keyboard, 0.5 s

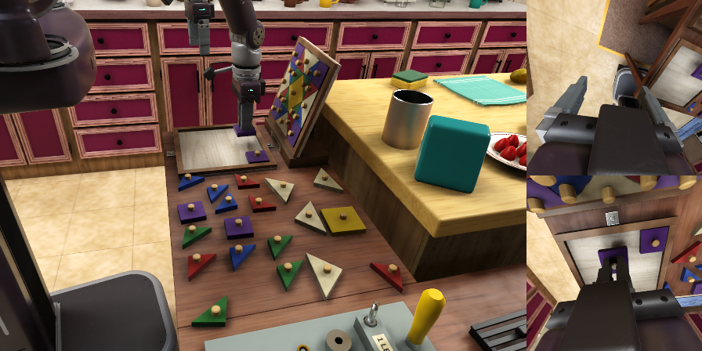R -26 431 887, 0 100 -1, 30 -1 -96, 12. L -174 305 1135, 1 100 0, 42 0 -91, 94. Base. Camera 502, 3 55 83, 100 -5 0

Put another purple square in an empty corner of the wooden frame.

R> a5 f7 w64 e1 x12
